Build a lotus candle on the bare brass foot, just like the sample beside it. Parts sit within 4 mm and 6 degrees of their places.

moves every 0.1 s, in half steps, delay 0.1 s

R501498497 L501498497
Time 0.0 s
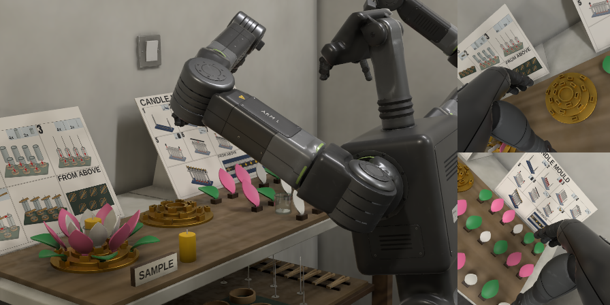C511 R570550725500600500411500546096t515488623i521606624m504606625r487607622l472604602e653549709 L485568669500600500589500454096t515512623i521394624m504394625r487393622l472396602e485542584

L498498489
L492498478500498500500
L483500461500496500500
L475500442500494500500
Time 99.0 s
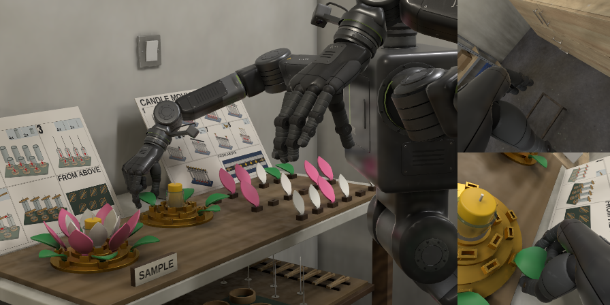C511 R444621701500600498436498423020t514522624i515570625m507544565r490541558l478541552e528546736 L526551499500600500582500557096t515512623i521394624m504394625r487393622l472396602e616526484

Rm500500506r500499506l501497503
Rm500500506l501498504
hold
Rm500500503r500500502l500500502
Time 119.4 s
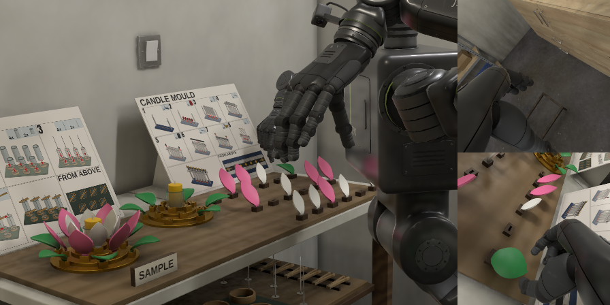C511 R531613789502600498437500423024t515520624i515574625m507544574r490540566l479539560e579555746 L526551499500600500582500557096t515512623i521394624m504394625r487393622l472396602e616526484

R500518500491502508500
R500524500491502508500
R503528498495500506500
R505528494
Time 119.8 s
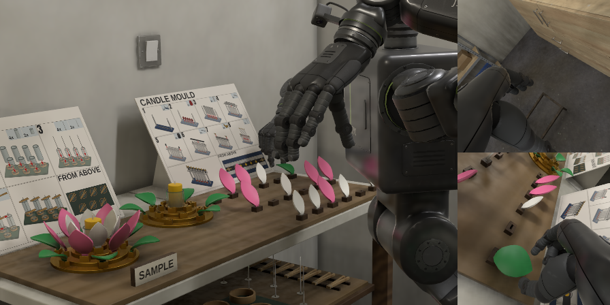C511 R531617789497600492436491424024t515520624i515574625m507544574r490540566l479539560e575557746 L526551499500600500582500557096t515512623i521394624m504394625r487393622l472396602e616526484

R511524488
R516516484
R519508482
R516502484
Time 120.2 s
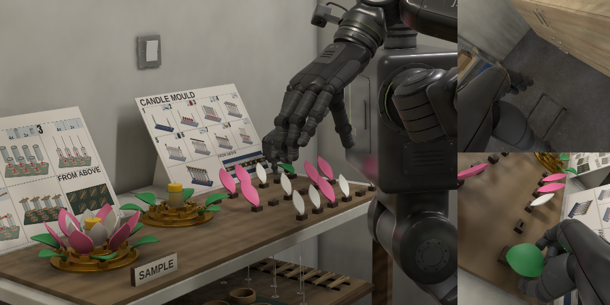C511 R534622786496600492436491423024t515520624i515574625m507544574r490540566l479539560e578559745 L526551499500600500582500557096t515512623i521394624m504394625r487393622l472396602e616526484

R508500490
hold
hold
R499498498t500503500i500497500
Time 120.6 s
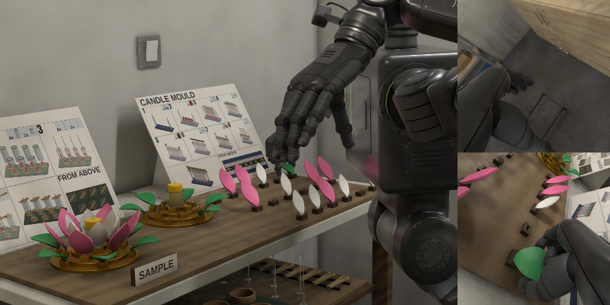C511 R535622785496600492436491423024t515520624i515574625m507544574r490540566l479539560e583560744 L526551499500600500582500557096t515512623i521394624m504394625r487393622l472396602e616526484

Rt500505500i500494500
Rt500505500
Rt500504500i500494500
Rt500501500i500497500
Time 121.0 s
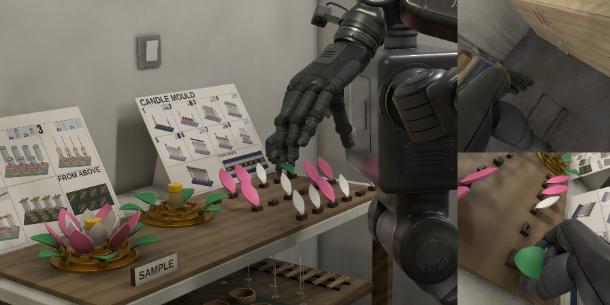C511 R536622785496600492436491423018t515524624i515570626m507544574r490540566l479539560e583560744 L526551499500600500582500557096t515512623i521394624m504394625r487393622l472396602e616526484

Rt500505499i501493498m500500498r500500498l500500498
Rt500507499i501493498m500500497r500500497l501500497
R499494498t500508498i501492498m500500497r500500497
R499492498i501494499m500500497r500500497l501501497
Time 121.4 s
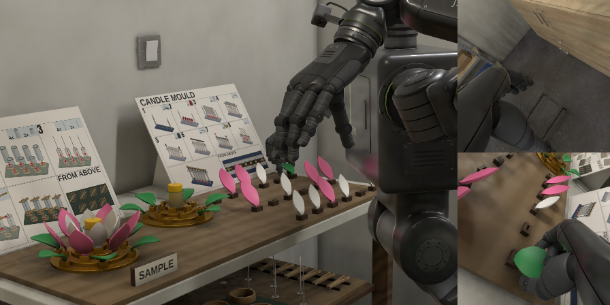C511 R536622785496600492436491423015t515525624i515567625m507544571r490540564l479539557e583560744 L526551499500600500582500557096t515512623i521394624m504394625r487393622l472396602e616526484

R499486498t501507499m500500497r500500497
R499482498m500500497r500500497l500500498
R499474498m500500497r500500497l500500498
R497466499
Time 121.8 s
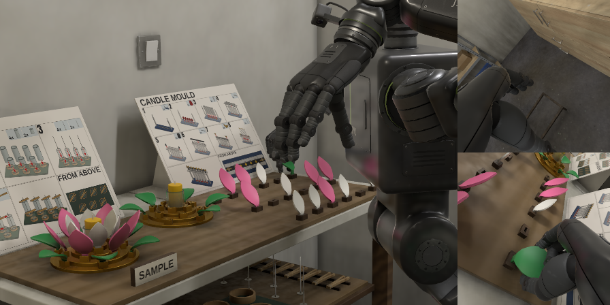C511 R536620785496600492436491423015t515525624i516567625m507544568r490540560l479540555e583559744 L526551499500600500582500557096t515512623i521394624m504394625r487393622l472396602e616526484

R499460498m500500497r500501498l500501498
R498462497
R498476497
Rm500501500r499502499
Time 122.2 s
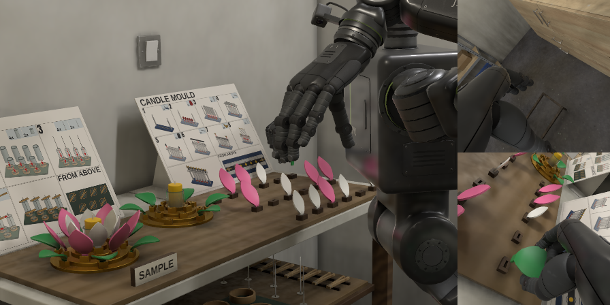C511 R536613785496600492436491423015t515525624i516567625m507544565r490541558l479541552e585557744 L526551499500600500582500557096t515512623i521394624m504394625r487393622l472396602e616526484

hold
hold
R499488498
R499478498
R499462498
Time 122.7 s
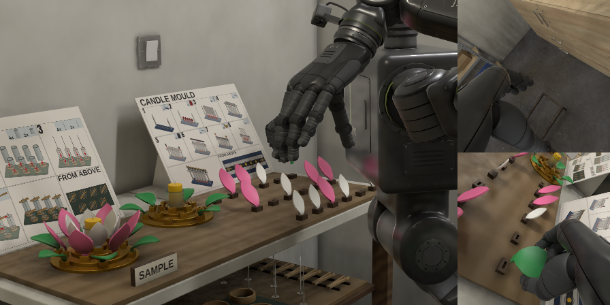C511 R536612785496600492436491423015t515525624i516567625m507545565r490542557l478541552e585556744 L526551499500600500582500557096t515512623i521394624m504394625r487393622l472396602e616526484

R497448495
R489442484500494500500
R481446469500486500500
R468458449500476500500
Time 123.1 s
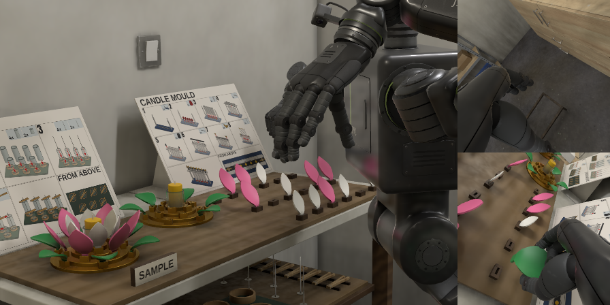C511 R535603784496600492437491423015t515525624i516567625m507545565r490543557l478541552e587554744 L526551499500600500582500557096t515512623i521394624m504394625r487393622l472396602e616526484

R457472430502468499500
R447486413502460499500
R440494403502454499500
R438498399502452499500
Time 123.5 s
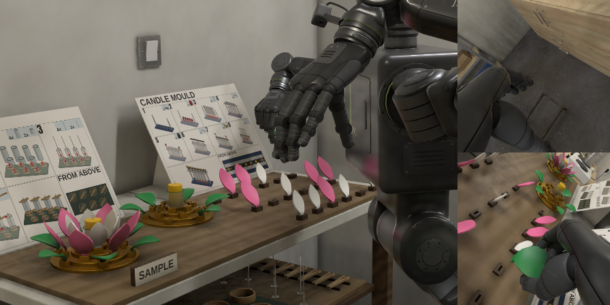C511 R527596771498600492456492411015t515525624i516567625m507545565r490543557l478541552e587553744 L526551499500600500582500557096t515512623i521394624m504394625r487393622l472396602e615526484

R437498398500452500500e467502506
R438498399501454502500
R438498399501454502500
R439498401501454502500
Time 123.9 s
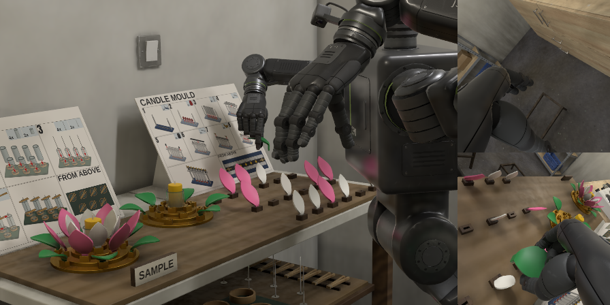C511 R515596751501600494488494401015t515525624i516567625m507545565r490543557l478541552e581553746 L526551499500600500582500557096t515512623i521394624m504394625r487393622l472396602e615526484

R438498399500454500500
R438498399501454502500
R438498399501454502500
R438498399501452502500
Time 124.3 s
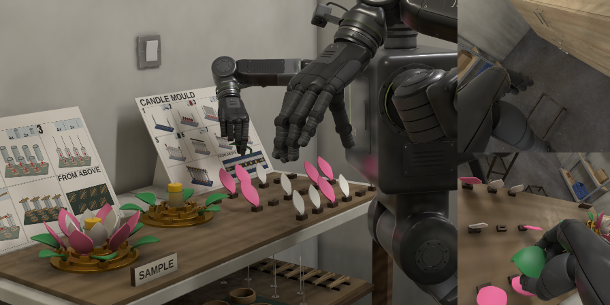C511 R502596730502600496521495402015t515525624i516567625m507545565r490543557l478541552e567549747 L526551499500600500582500557096t515512623i521394624m504394625r487393622l472396602e616526484

R438498399501452502500
R441498400501452502500t502507499
R441498400501454502500e391478468
R439498401501454502500e391476458
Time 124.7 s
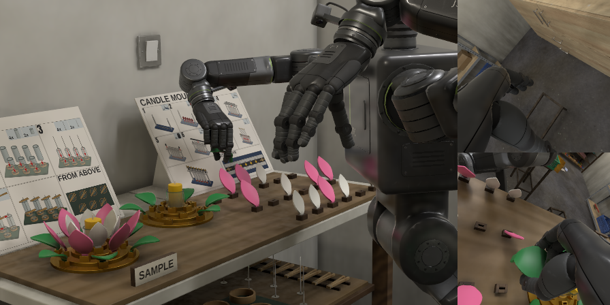C511 R490596710502600498553497415015t515525624i516567625m507545565r490543557l478541552e546545744 L526551499500600500582500557096t515512623i521394624m504394625r487393622l472396602e616526484

R439498401499454503500e392478448
R439500401499454503500e394484437
R438498399501454504500e393486426
R439498401502454503500
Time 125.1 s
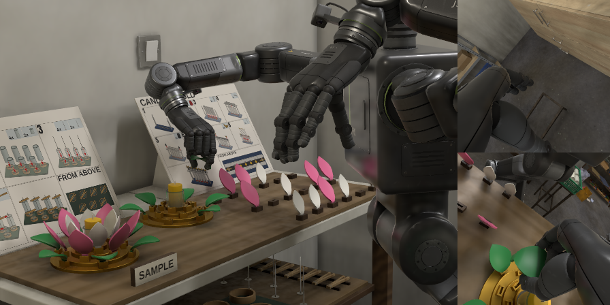C511 R478596689502600499578498438015t516525624i516567625m507545565r490543557l478541552e523540733 L526551499500600500582500557096t515512623i521394624m504394625r487393622l472396602e616526484

R440500403499452503500
R445506409499456503500
R452512419499462503500
R462524438499470503500e448506424
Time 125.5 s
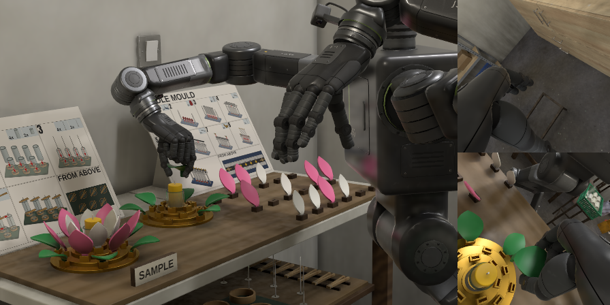C511 R466597669500600499594500466015t516525624i516567625m507545565r490543557l478541552e504540715 L526551499500600500582500557096t515512623i521394624m504394625r487393622l472396602e616526484

R474538459501480502500e466508443
R486552480501488502500
R495558493
R498556501
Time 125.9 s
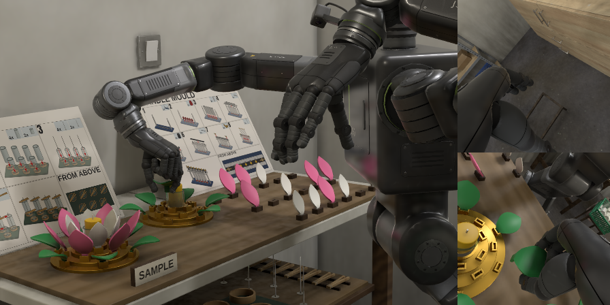C511 R460604659500600500598500482015t516525624i516567625m507545565r490543557l478541552e496542702 L526551499500600500582500557096t515512623i521394624m504394625r487393622l472396602e616526484

R499546503
R499536503
R501526502
R500512500
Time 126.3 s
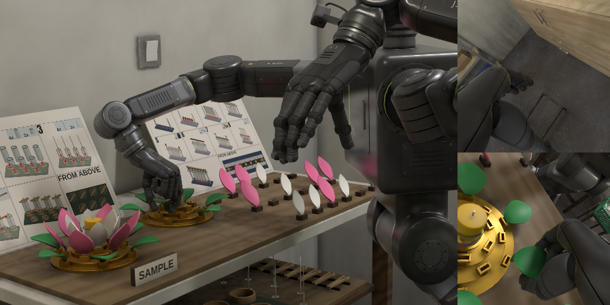C511 R459614659499600500598501483015t516525624i516567625m507545565r490543557l478541552e495548701 L526551499500600500582500557096t515512623i521394624m504394625r487393622l472396602e616526484

hold
Rt499507498
R499500503
hold
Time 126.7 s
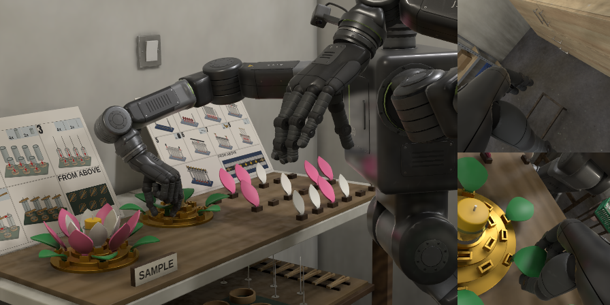C511 R459616659499600500598501483015t516526624i516567625m507545565r490543557l478541552e495548701 L526551499500600500582500557096t515512623i521394624m504394625r487393622l472396602e616526484

R501504502500498500500
R502508499498496497500
R503510498498494497500
R502508499
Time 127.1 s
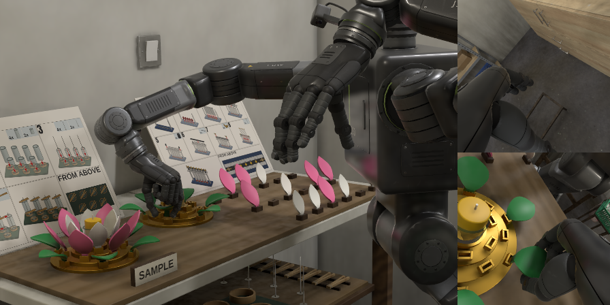C511 R460617659500600499599500484014t515526623i516567625m507545565r490543557l478541552e495549700 L526551499500600500582500557096t515512623i521394624m504394625r487393622l472396602e616526484

R501506502
R499504503
R499502506
R499502506t501506499
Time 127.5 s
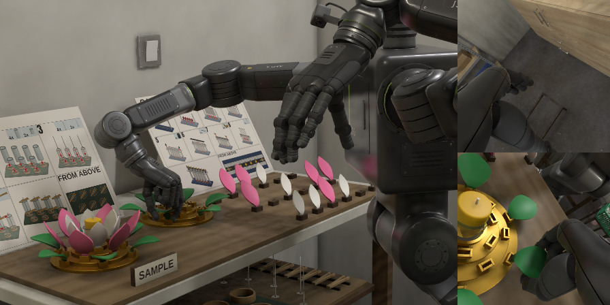C511 R460618659501600499599499486014t515526623i516567625m507545565r490543557l478541552e494550700 L526551499500600500582500557096t515512623i521394624m504394625r487393622l472396602e616526484

R499504503
R499506503
hold
R499502503
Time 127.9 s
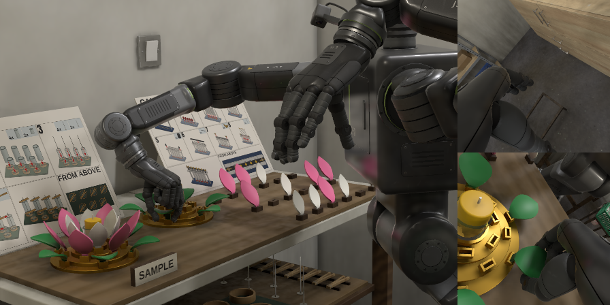C511 R460619659501600499599499486014t515526623i515567625m507545565r490543557l478541552e494551700 L526551499500600500582500557096t515512623i521394624m504394625r487393622l472396602e616526484

hold
hold
R499498503
R499494503
R499490503e501486502
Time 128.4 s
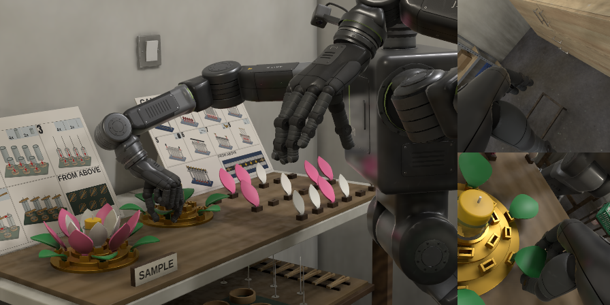C511 R460619659501600499599499485014t515526623i515567625m507545565r490543557l478541552e494551700 L526551499500600500582500557096t515512623i521394624m504394625r487393622l472396602e616526484

R499488503
R500490500
hold
hold
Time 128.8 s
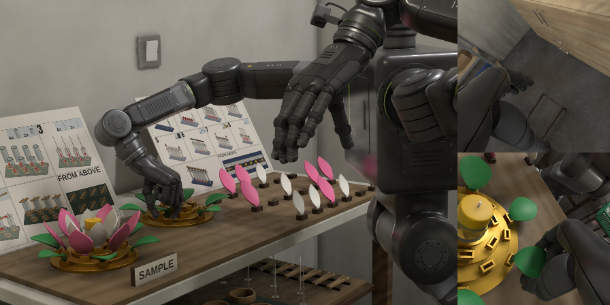C511 R460617660501600499599499485015t516526623i515567625m507545565r490543557l478541552e495549700 L526551499500600500582500557096t515512623i521394624m504394625r487393622l472396602e616526484

hold
hold
hold
R501500504
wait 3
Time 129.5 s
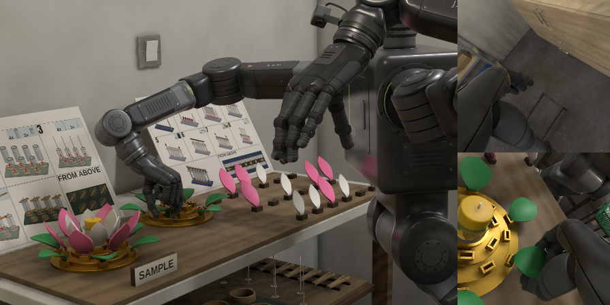C511 R460617660501600499599499485015t516526623i515567625m507545565r490543557l478541552e495549700 L526551499500600500582500557096t515512623i521394624m504394625r487393622l472396602e616526484

R499502498499502498500
R499504496501502497500
R501504497501502497500
R500504500
R499504503
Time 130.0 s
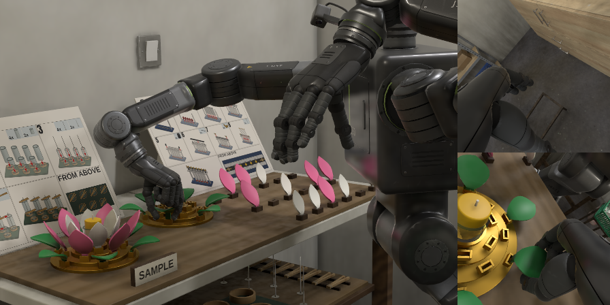C511 R460618659502600499599498485015t516526623i515567625m507545565r490543557l478541552e494549699 L526551499500600500582500557096t515512623i521394624m504394625r487393622l472396602e616526484

R501504504
R501502504
R501502504
R499504503
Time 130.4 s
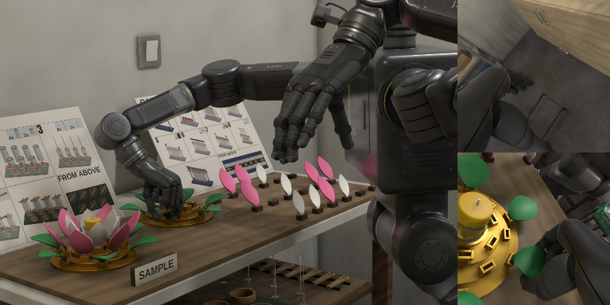C511 R460619659502600499599498484015t515526623i516567625m507545565r490543557l478541552e494550700 L526551499500600500582500557096t515512623i521394624m504394625r487393622l472396602e616526484

R499506503
Rt502506499i500494499
hold
hold
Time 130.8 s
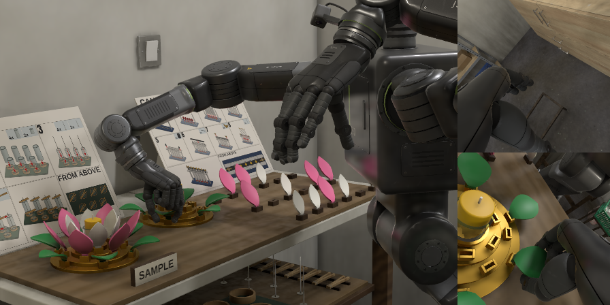C511 R460620660502600499599498484015t516526623i515567625m507545565r490543557l478541552e494550700 L526551499500600500582500557096t515512623i521394624m504394625r487393622l472396602e616526484

hold
R499502503
R499504503499502498500
R500506500
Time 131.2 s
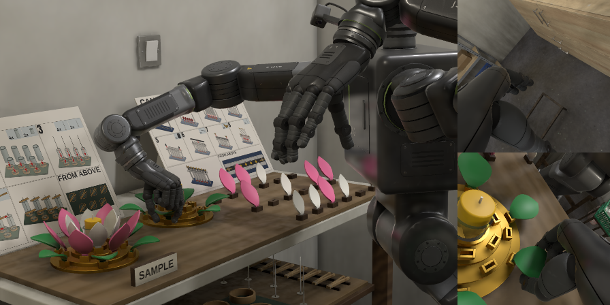C511 R460620660502600499599498484015t516526623i515567625m507545565r490543557l478541552e494550700 L526551499500600500582500557096t515512623i521394624m504394625r487393622l472396602e616526484

R500508500499502498500t500504500i501495500
Rt500502500i500499500
Rt500500499i500500499
Rt501500500i500501500
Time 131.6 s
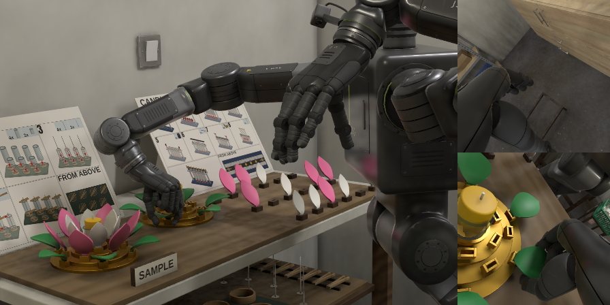C511 R460621659503600498598497483016t516525624i515568625m507545565r490543557l478541552e494552699 L526551499500600500582500557096t515512623i521394624m504394625r487393622l472396602e616526484

R499500503t501499500i500502500
Rt501498500i500502500
Rt500494500i500507500m500500501r500499501l500500501
Rt499488501i500512500m500499505r500498504l501498503
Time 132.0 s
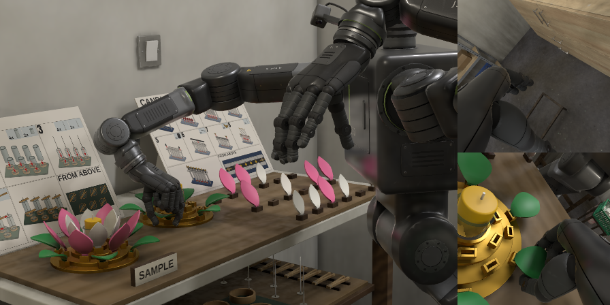C511 R460621660503600498598497483019t516524623i515570625m507545565r490543557l478541552e494552699 L526551499500600500582500557096t515512623i521394624m504394625r487393622l472396602e616526484

Rt499491501m500500506r500499504
Rt499494500m499500506l500499504
Rm499500504r500500502l500500503
Rm500499503r500500502l500500503
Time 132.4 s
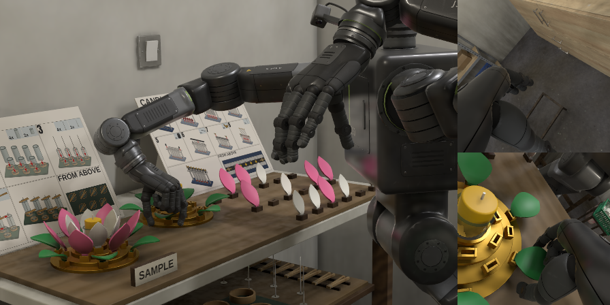C511 R460621660503600498598497483035t515513624i515581625m506544571r490541561l479539556e494552699 L526551499500600500582500557096t515512623i521394624m504394625r487393622l472396602e616526484

Rt500499500r500500502
R500496500r500500502l501500502
R498492501r500500502
R499484503
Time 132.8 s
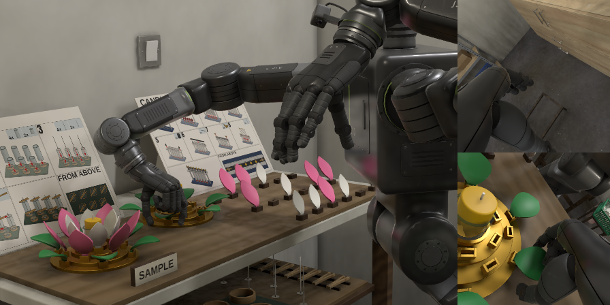C511 R460621659503600498598497483036t515512624i515582625m506543574r490541564l479539559e494551699 L526551499500600500582500557096t515512623i521394624m504394625r487393622l472396602e616526484

R499476503r500499501
R499464503r500499501
R498456501
R498446501
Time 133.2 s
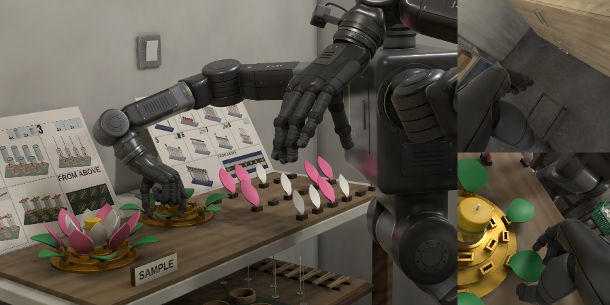C511 R460615660503600498598497483036t515511624i515582625m506543574r490540566l479539560e494549700 L526551499500600500582500557096t515512623i521394624m504394625r487393622l472396602e616526484

R498440501e505468507
R499434503e505462507
R501436502
R501444502
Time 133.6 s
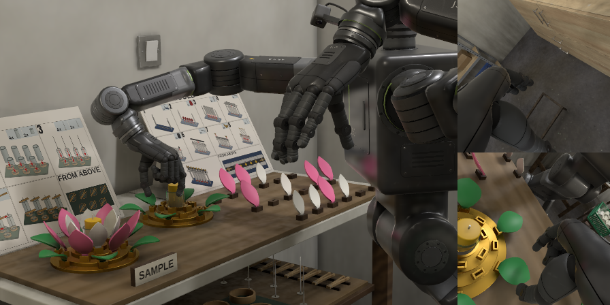C511 R460603660503600498598497483036t515511624i515582625m506543574r490540566l479539560e495543701 L526551499500600500582500557096t515512623i521394624m504394625r487393622l472396602e616526484

R498454501
R498474501
hold
hold
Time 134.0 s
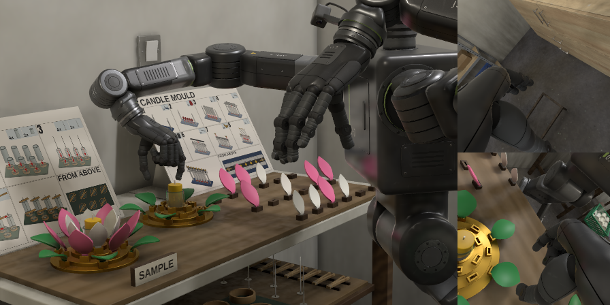C511 R460595660503600498598497483036t515511624i515582625m506543574r490540566l479539560e496540702 L526551499500600500582500557096t515512623i521394624m504394625r487393622l472396602e616526484

hold
Rt500498501i501504501m500500505
Rt500491501i503511501m499505522
Rt500483500i505515501m498527543
Rt500480498i506519498m498552543
Ri506513498m499550526
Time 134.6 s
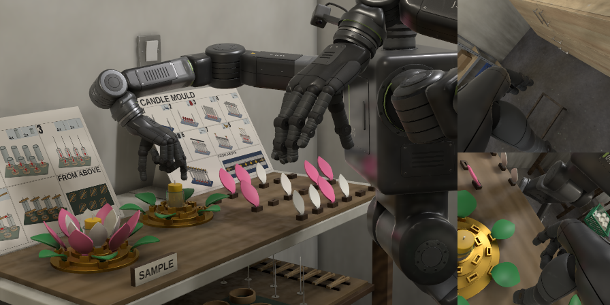C511 R460595660503600498598497483063t515499625i519596626m504558611r490540566l479539560e496540702 L526551499500600500582500557096t515512623i521394624m504394625r487393622l472396602e616526484

Rm503536506
Rm502517500
Rt500499500
R499498503
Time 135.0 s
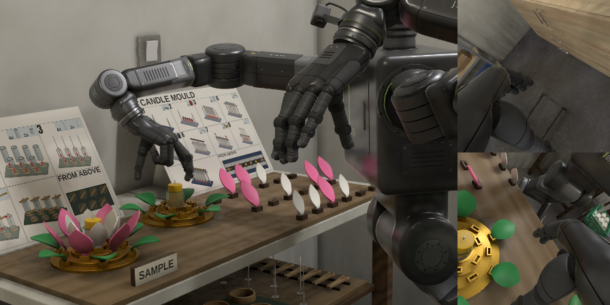C511 R460595660503600498598497483096t515488623i524606624m506605625r490540566l479539560e496540702 L526551499500600500582500557096t515512623i521394624m504394625r487393622l472396602e616526484

hold
R501498502500502500500t500508502i500497501m500497500
R503500505500510500500t500514501i500491501m500491499
R510500510499522503500t500515501i500489501m500488500
R515500519502538506500t500511500i500488500m500488500e530492550
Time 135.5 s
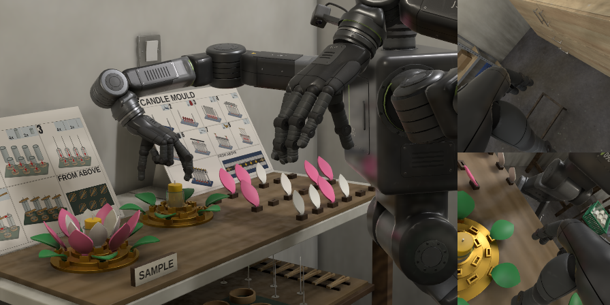C511 R460595660503600498598497478086t515499625i524599626m506600625r490540566l479539560e496540703 L526551499500600500582500557096t515512623i521394624m504394625r487393622l472396602e616526484

R523500526503554508500t500511500i500489500m500487501e545492569
R529500531505568507500t500512500i500489500m500488500e562494583
R531500534506578508500t500512500i500489500m500488500e573496588
R532500536507584507500t500511500i500489500m500488500e585496585
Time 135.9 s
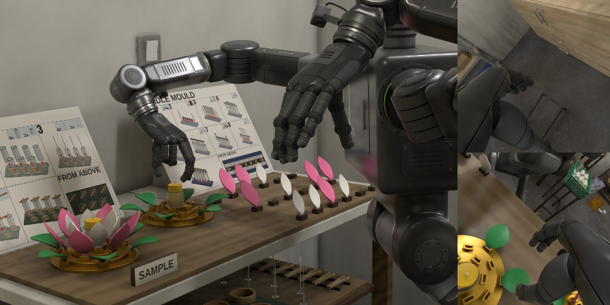C511 R465596665497600502581503441056t515513625i524584626m506584626r490540566l479539560e504538715 L526551499500600500582500557096t515512623i521394624m504394625r487393622l472396602e616526484

R534500535507584507500t500509500i500488500m500488500e585500577
R534500535509584506500t500509500i500488500m500488500e590502571
R531500534509582503500t500510500i500487500m500488500e587502559
R530500533511584502500t500502499i500498499m500498499
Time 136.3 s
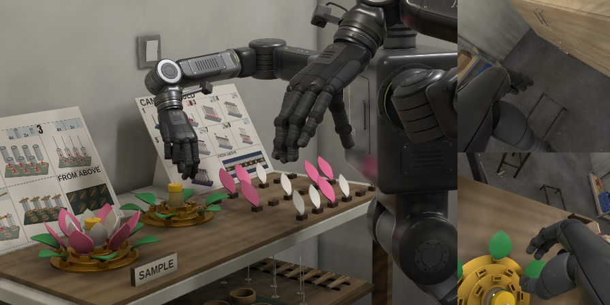C511 R472596673496599511533511406029t515525625i524569626m506568626r490540566l479539560e522538732 L526551499500600500582500557096t515512623i521394624m504394625r487393622l472396602e616526484

R530502533510584500500t500507498i500496499m500496498r500501498l500501498
R528500534511584498500t500504500i500497500m500497500r500501500l500501500
R528500534511584498500t500502500i500498500m500498500
R527502535511584495500t500504499i500497499m500498499r500500498l500500498
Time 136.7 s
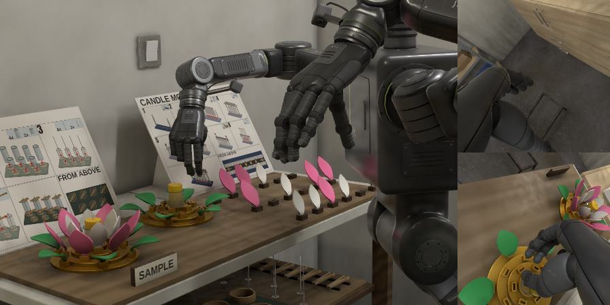C511 R479596680505598518475519405017t515532624i524563625m506563625r490541565l479540559e538540741 L526551499500600500582500557096t515512623i521394624m504394625r487393622l472396602e616526484

R527502535510584493500t500499500i500500501m501500500r500499501l500499500
R527500535509582492500t500503499i500498500m500498500r500499500l500499500
R527500535508584490500t500499501i500499500m500500501r500500502l500500502
R526502538508584490500t500501500r500501500l501500500
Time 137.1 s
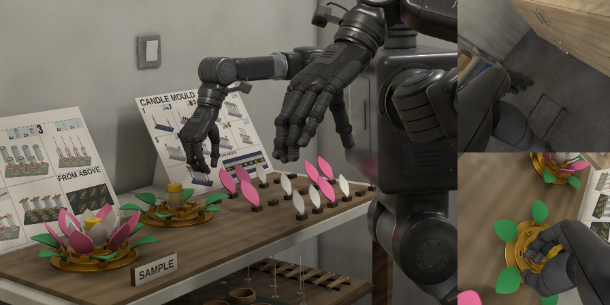C511 R485596688520596518428527436013t515533623i524562625m506562625r490540565l478539559e550544745 L526551499500600500582500557096t515512623i521394624m504394625r487393622l472396602e616526484

R526502538505584489500t500504499i500497499m500498499r500500498l501501498
R526502538504584488500t500499500i500501500m500500501r500500501l501500500
R529502538501584487500t500498501m500500501r500500501l500500501
R527502540501584487500i500502501
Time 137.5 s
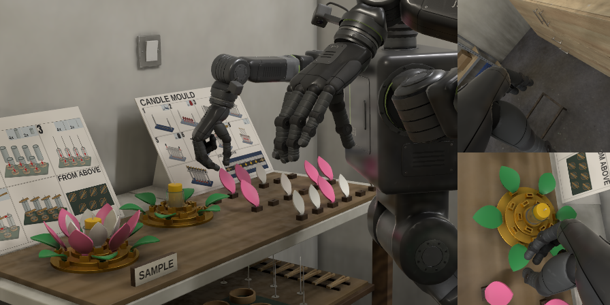C511 R492597695534594504407534488012t515534623i524561625m506561625r490540566l479539559e558546746 L526551499500600500582500557096t515512623i521394624m504394625r487393622l472396602e616526484

R530504540499582488500
R528506537498578489500e531518503 Le503500501
R526510531498568489500e530520501
R522518521497554492500
